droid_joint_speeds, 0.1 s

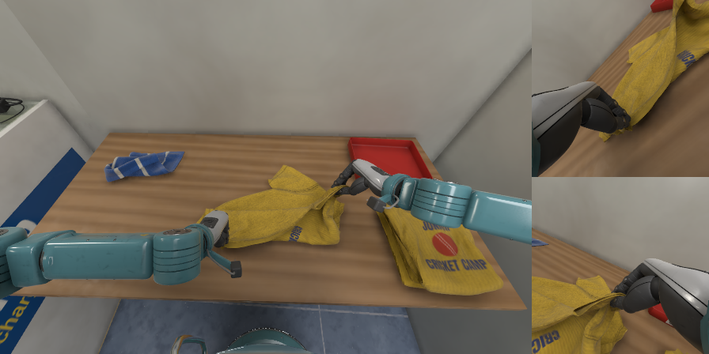R joints 65 68 -86 128 17 -42 95, 467 -184 144, 19 43 -89, 98 0 21, 0, tips 15 39 125, 22 49 125, 4 46 125. L joints 52 40 -87 134 11 -91 85, 361 109 64, 1 0 -100, -100 8 -1, 0, tips 15 -44 124, 22 -48 125, 4 -45 124. Torso joints 329. Base. Head 0 50. Camera 138 0 581, 64 0 -77, 0 -100 0

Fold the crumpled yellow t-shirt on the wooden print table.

[0.27, 0.17, 0.08, 0.13, 0.50, -0.04, -0.28, 1.00, 0.000, 0.000, 0.000, 0.000, 0.000, 0.000, 0.000, 0.000, 0.000, 0.22, 0.23, 0.25, 0.18, 0.34, 0.09, -0.24, 1.00, 0.000, 0.000, 0.000, 0.000, 0.000, 0.000, 0.000, 0.000, 0.000, 0.000, 0.000, 0.000, 0.00, 0.00, 0.00]
